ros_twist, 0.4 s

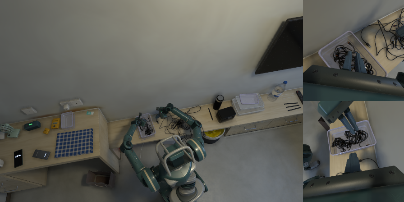R 558 -151 178, 23 57 -79, 95 -30 7, 0. L 616 -37 128, 25 -55 -79, -91 -42 0, 12. Base. Camera -224 236 1998, 46 -21 -86, -51 -86 -7

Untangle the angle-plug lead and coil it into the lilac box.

right_twist: {linear: {x: -0.007, y: -0.044, z: 0.012}, angular: {x: 0.01, y: 0.02, z: -0.09}}
right_gripper: {position: 0.002}
left_twist: {linear: {x: 0.035, y: -0.070, z: -0.024}, angular: {x: 0.00, y: 0.00, z: 0.00}}
left_gripper: {position: 0.012}
cmd_vel: {linear: {x: 0.000, y: 0.000}, angular: {z: 0.000}}
